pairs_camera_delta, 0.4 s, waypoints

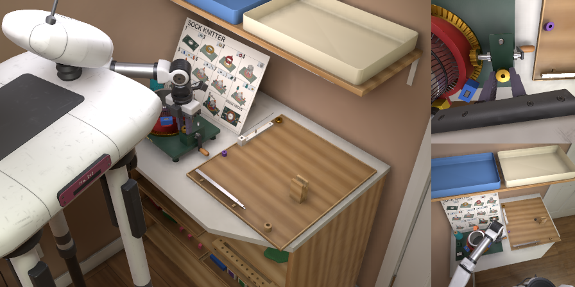R -103 -51 1694, 2 74 67, 79 40 -47, 25. Base. Camera 1179, -2 -75 -66

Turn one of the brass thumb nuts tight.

position x=+1 y=+0 z=+1 rotation rx=+1.0 ry=+39.2 rz=+35.9 grip=-25
